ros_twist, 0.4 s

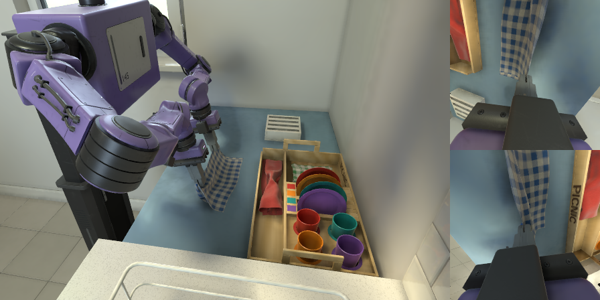R 315 -94 888, 27 0 -96, 96 -1 27, 2. L 317 95 888, 27 0 -96, -96 0 -27, 2. Base. Camera 512 -716 1405, -16 83 -54, 98 18 -2

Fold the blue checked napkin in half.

right_twist: {linear: {x: -0.065, y: 0.001, z: -0.061}, angular: {x: 0.00, y: -0.15, z: 0.00}}
right_gripper: {position: 0.003}
left_twist: {linear: {x: -0.064, y: 0.001, z: -0.063}, angular: {x: 0.01, y: -0.15, z: 0.00}}
left_gripper: {position: 0.003}
cmd_vel: {linear: {x: 0.000, y: 0.000}, angular: {z: 0.000}}
